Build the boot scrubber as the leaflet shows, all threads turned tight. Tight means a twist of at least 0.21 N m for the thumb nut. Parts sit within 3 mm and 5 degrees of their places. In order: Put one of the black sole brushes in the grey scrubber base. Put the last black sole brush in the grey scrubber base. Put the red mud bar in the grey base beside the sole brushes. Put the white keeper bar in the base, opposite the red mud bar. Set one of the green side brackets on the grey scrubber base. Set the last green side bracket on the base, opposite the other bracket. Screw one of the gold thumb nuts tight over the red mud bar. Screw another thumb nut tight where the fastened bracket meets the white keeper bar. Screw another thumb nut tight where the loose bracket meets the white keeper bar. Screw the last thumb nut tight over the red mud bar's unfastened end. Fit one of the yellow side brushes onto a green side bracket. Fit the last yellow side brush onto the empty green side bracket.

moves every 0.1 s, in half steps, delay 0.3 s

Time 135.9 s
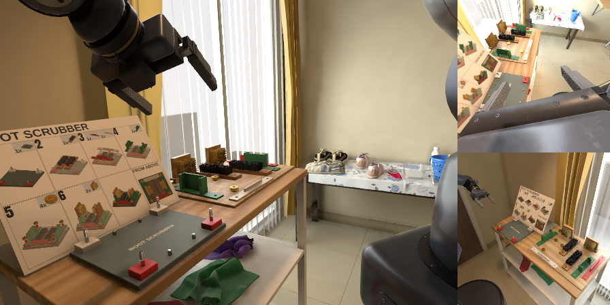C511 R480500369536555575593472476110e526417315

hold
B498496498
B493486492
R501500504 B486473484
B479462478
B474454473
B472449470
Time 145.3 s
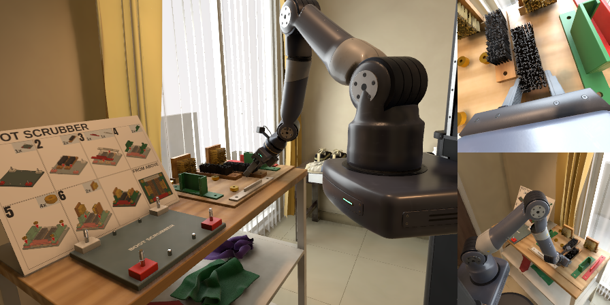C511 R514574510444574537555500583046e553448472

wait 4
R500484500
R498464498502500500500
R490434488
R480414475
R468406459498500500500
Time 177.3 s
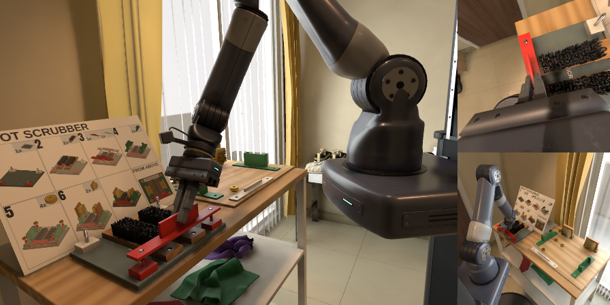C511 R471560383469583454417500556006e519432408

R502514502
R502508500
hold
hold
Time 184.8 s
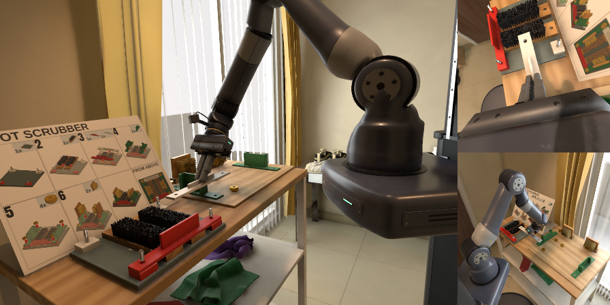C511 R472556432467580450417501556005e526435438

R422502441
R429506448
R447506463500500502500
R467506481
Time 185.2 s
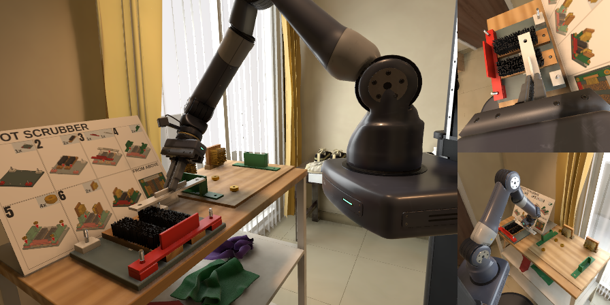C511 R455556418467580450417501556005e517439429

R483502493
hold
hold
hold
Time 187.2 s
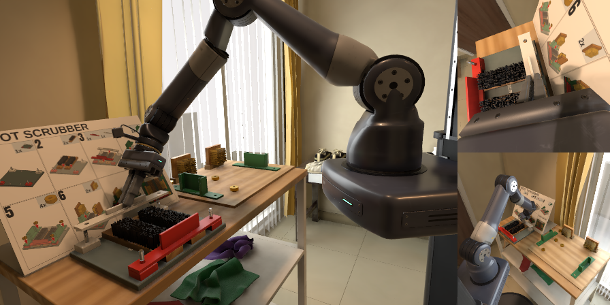C511 R434559408467580450417500556005e507449422

R502508500
R502508500
R502504500
hold
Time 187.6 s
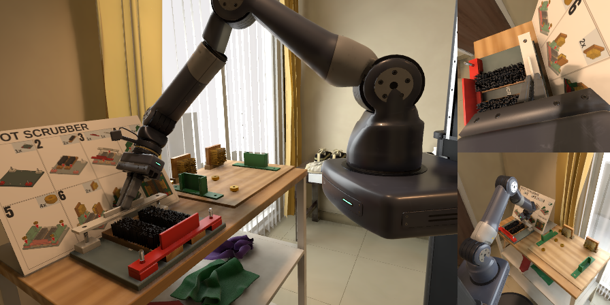C511 R434561408467580450417500556005e506450422

hold
hold
R502506500
R502516500
R502520500
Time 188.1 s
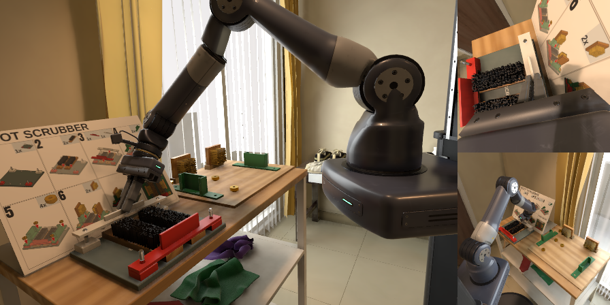C511 R434562408467580450417500556005e506451422

R502516502
R502512502
R502508500
hold
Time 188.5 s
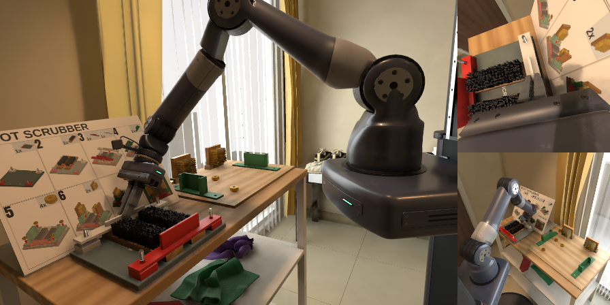C511 R434566408467580450417500556005e504453423

R502502500
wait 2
R502504498500500500510
R502504498500500500509
hold
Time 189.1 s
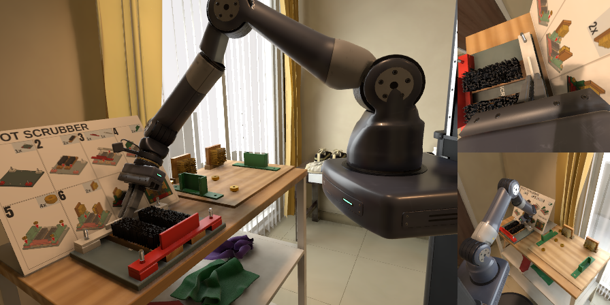C511 R434568408467580450417500556005e504455423

R504504499
hold
hold
hold
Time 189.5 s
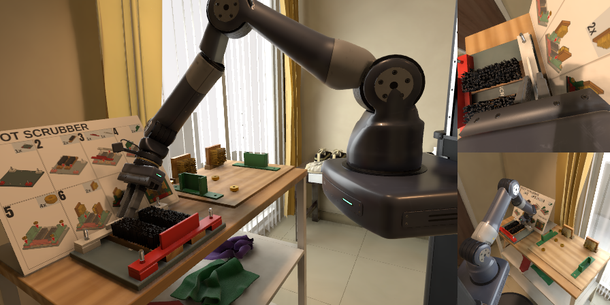C511 R433568408466580450417500556015e503455423

hold
R507496505
R512484512500498500503
R524466530
R533452550500500500520
R544452566500502500500
R551456577500502500528
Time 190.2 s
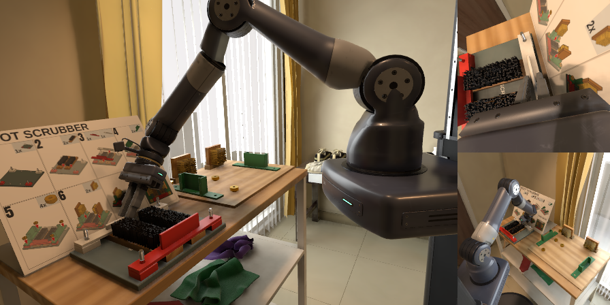C511 R435566410467580449417500555017e506452425

R556464582500502500500
R556472584500502500528
R557478586500504500500
R560484584500504500528
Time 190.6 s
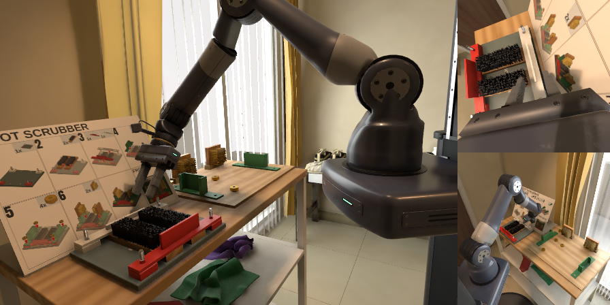C511 R443557422466580450417500556044e513445431

R560488584
R557494586500502498528
R553498589
R547502590500502500512
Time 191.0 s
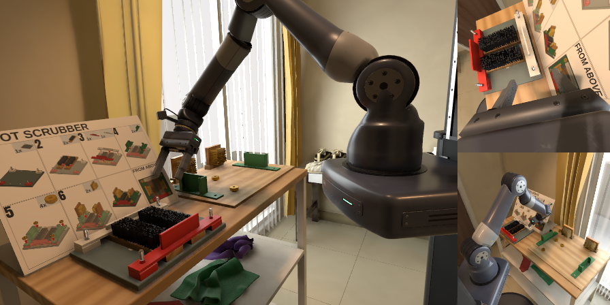C511 R457552443464579451419500558085e524440442

R539510589
R530514582500502500500
R519510562
R510506538
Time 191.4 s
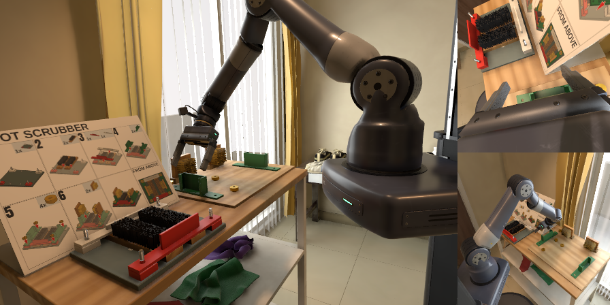C511 R467551459464579451420500559110e528442450

R504504515
R501500504
hold
hold
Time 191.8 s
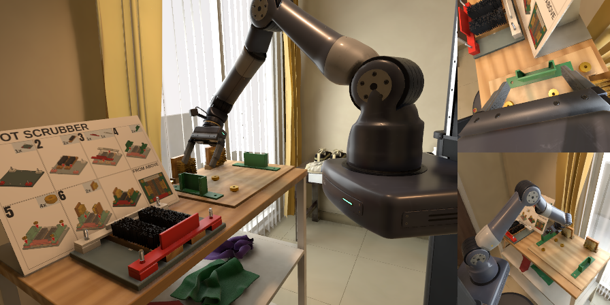C511 R471554474464579451420501560110e531447458

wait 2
R500500498
R501500496
hold
R500498498
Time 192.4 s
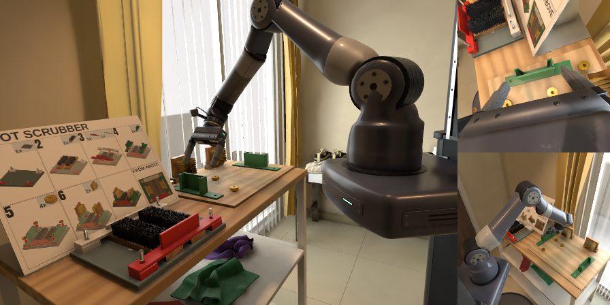C511 R471554474464579451420501560110e531447458

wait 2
R495510493
R490522484
R484536475
R480544471
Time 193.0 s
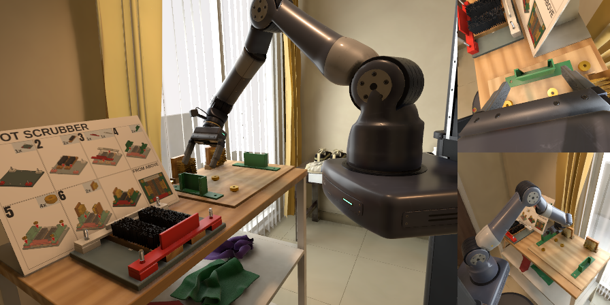C511 R471554474464579451420501560110e531447458

R484540475
R489526482
R495512491
hold
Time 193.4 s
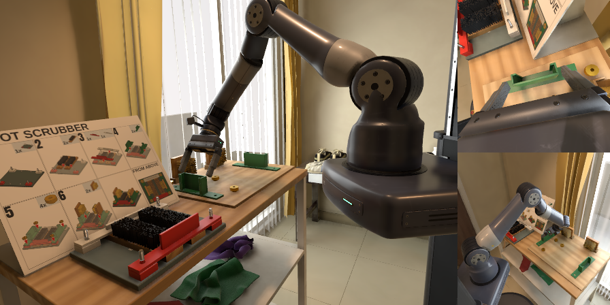C511 R467563468464579451420501560110e526452458

hold
R502498498500500500460
R500498498500500500460
R500498500500500500460
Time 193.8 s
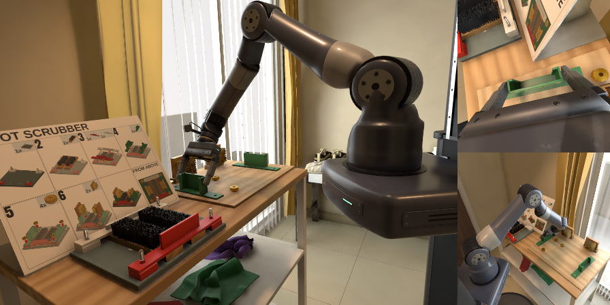C511 R466565467464579451420501560110e525453458

R502498500500500500460
R502498500500500500490
R502498498500500500490
R500498498500500500490
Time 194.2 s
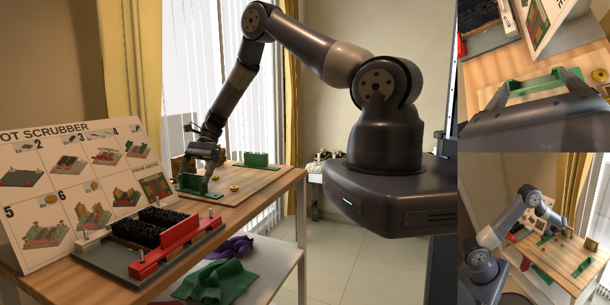C511 R466565467464579451420501560100e525453458

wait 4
R502488500
R505476497
R517458482
R534446467
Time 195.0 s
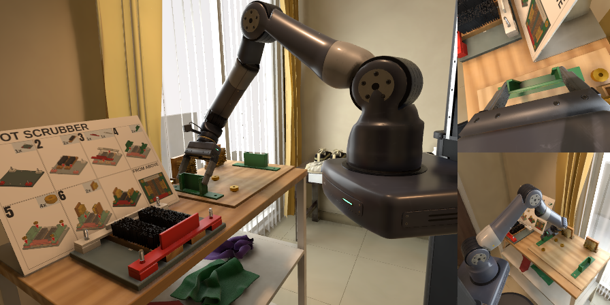C511 R466565467464579451420501560100e525453458

R548444449500498500500
R554450438500496500500
R548456425500494500500
R534464414
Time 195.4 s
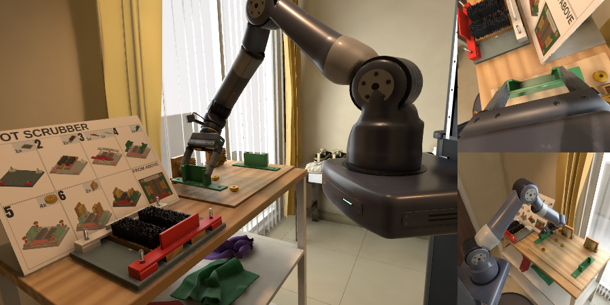C511 R472555460464579451420500560100e530442452

R505480406500496500500
R480494408498496500500
R471504414498496500500
R472508423
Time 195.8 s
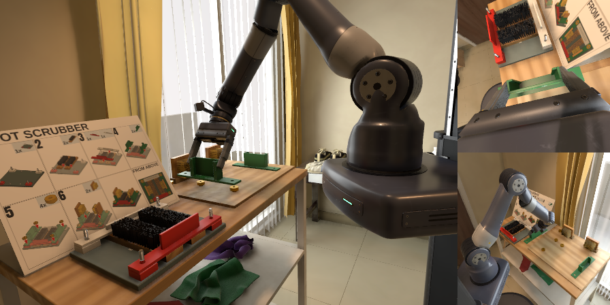C511 R479548445465580451418500558100e535432444

R478508444
R487506466
R496502485
hold
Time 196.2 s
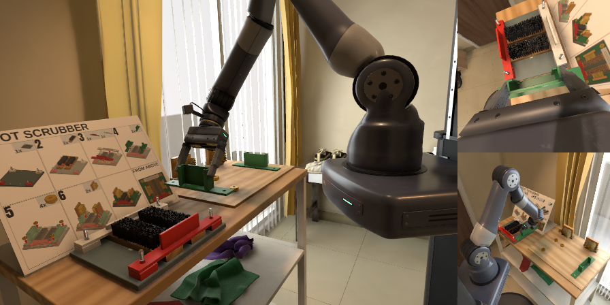C511 R473550426466579449417501556100e529431433

R502498500500498500500
hold
hold
hold
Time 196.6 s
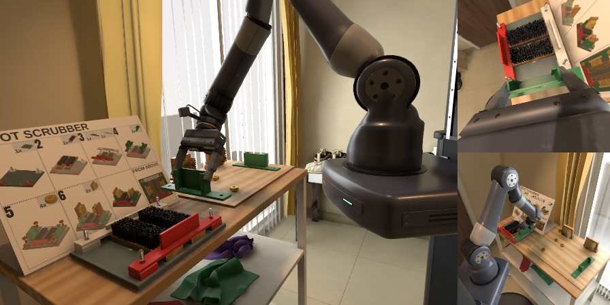C511 R472550424466579449417501556100e528431432

hold
hold
R502498502
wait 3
R492500487
R484502473
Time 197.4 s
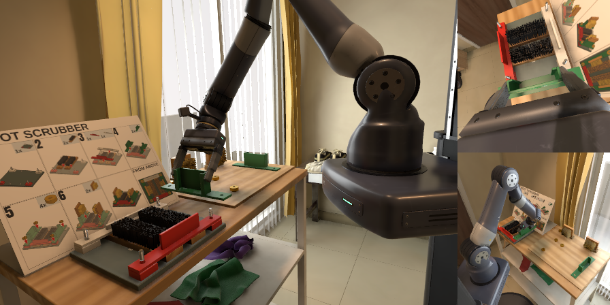C511 R472550425467579449417501555100e528431433

R479504464
R478504462
R481504469
R489502480
R495502491
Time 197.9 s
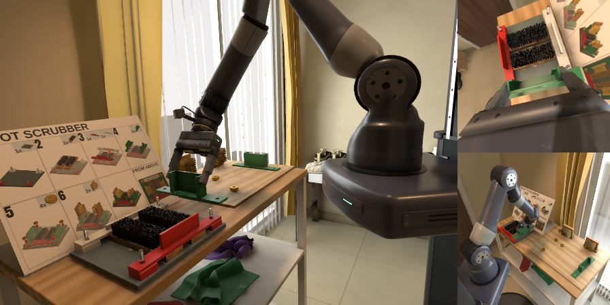C511 R468551419467579449417501555100e525432429

R499504496
R500506500
R502506500
R502508500
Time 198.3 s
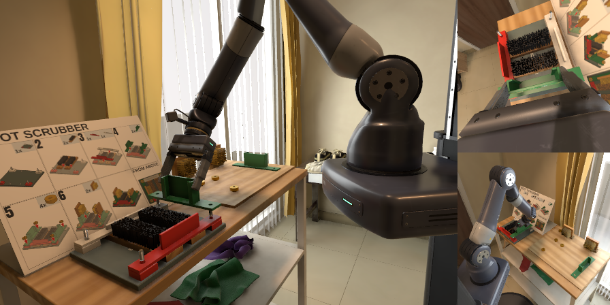C511 R466552415467579449417501555100e524433427

R502510500
hold
hold
hold
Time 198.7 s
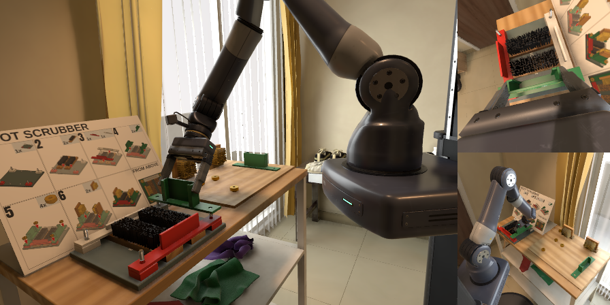C511 R465555415467579449417501555100e522434428

R502504502502500500500
R502512502
R502514500
R502514500
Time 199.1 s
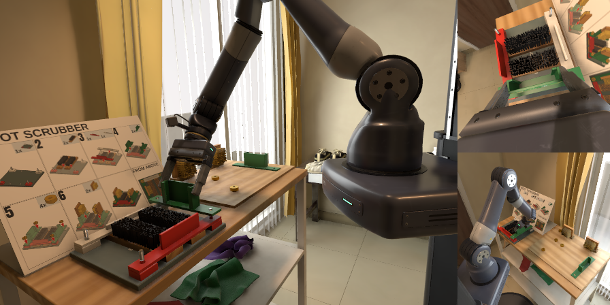C511 R466556415467580450417500555100e522435428

R502512500
R502508500
R502504500
hold
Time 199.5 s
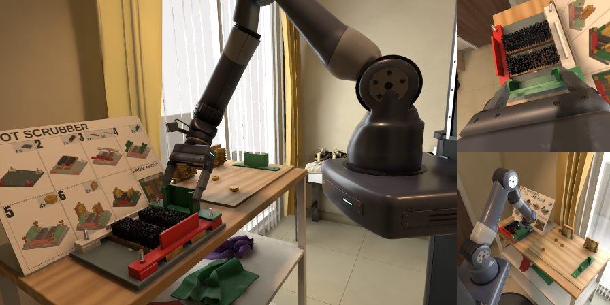C511 R466559415467580450417500555100e520437429

hold
R500506500502500500510
hold
hold
hold
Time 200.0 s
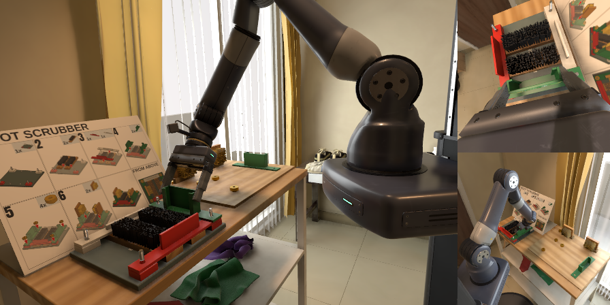C511 R466559415467579449417501555100e519437429

hold
R502498500
hold
R502498500
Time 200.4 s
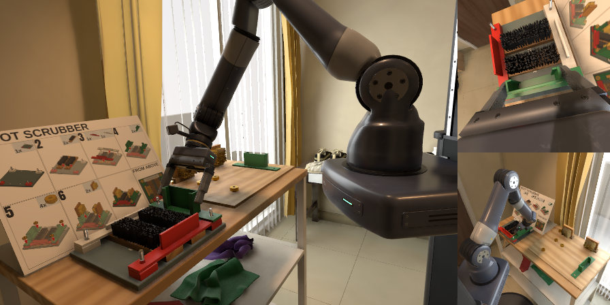C511 R466560415467580450417500555110e519438429

hold
R503492505
R508482511
R518474529500504502497
R532472554500508502500
R541476573500516502490
R544482584500526500500
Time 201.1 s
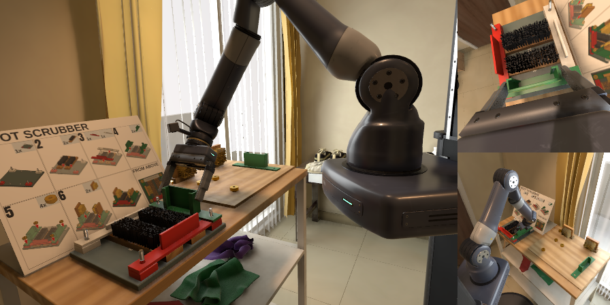C511 R467557417466580450417500556109e522435430

R542490583498532498491
R540494581498536500500
R539496577500536500491
R539498575500536500500
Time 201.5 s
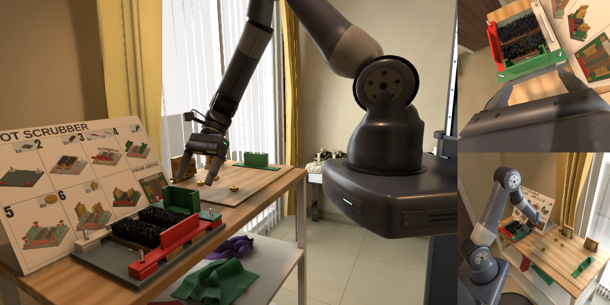C511 R475553433458579455426499567092e532431438

R539498575500538500492
R539498575500538500500
R539498577500536500492
R541500577500536500500
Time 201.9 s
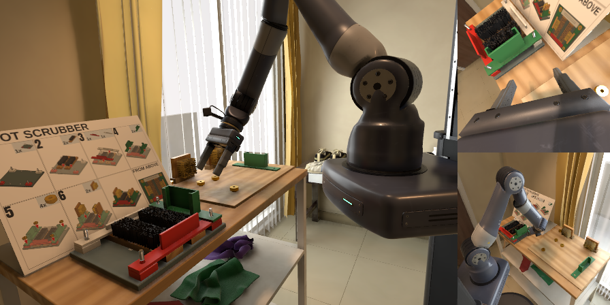C511 R482552448449579466444500583080e538430443

R541500575500536500491
R541498575502538502500
R541498575502536502492
R543500577500536500500
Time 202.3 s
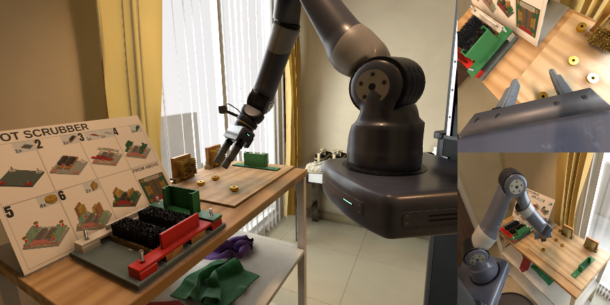C511 R491552464441579481469500595064e545429448

R541500575500536500492
R541500575500536500500
R543500575500538500491
R543500575500538500500
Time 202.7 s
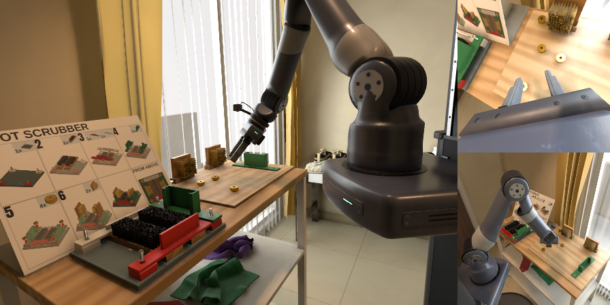C511 R501552483437578500500500600043e554429454

R543500575502536500492
R543502575502536500500
R546502580500536500496
R548502582498536500500
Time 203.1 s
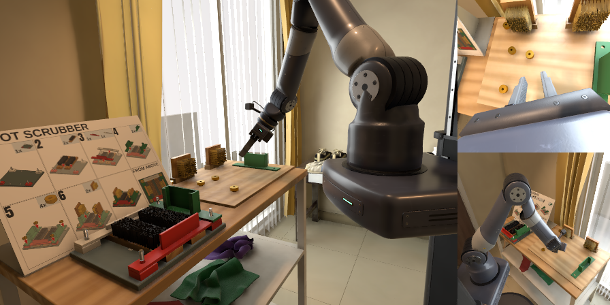C511 R509552497439578515524501597031e558430457

R548504582500532500500
R546504582502524500500
R540504569502514500500
R529502547502506500500
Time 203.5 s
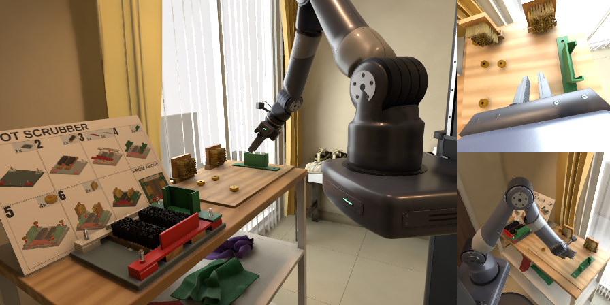C511 R519553515445578530549501587019e562432461

R514502525502502500500
R505500509
hold
hold
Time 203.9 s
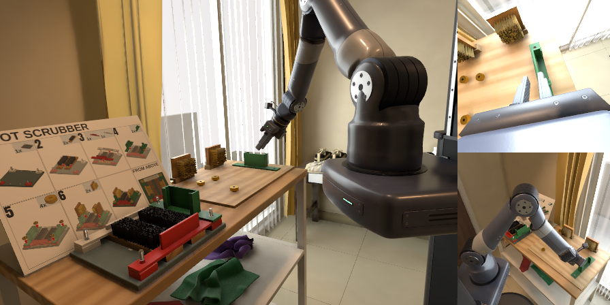C511 R528554530449577537560501580019e566436467

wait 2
R499498496
hold
R498498498
hold
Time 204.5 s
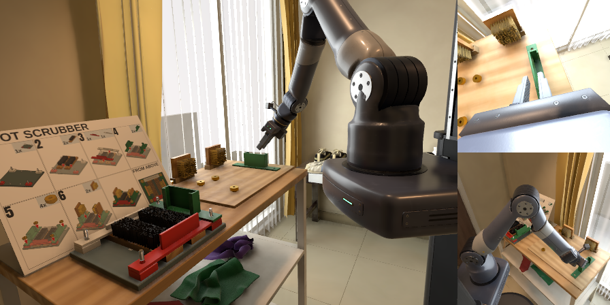C511 R528554531449577538560500580019e566436466

hold
R493512505
R484524510
R473538516
R469544519
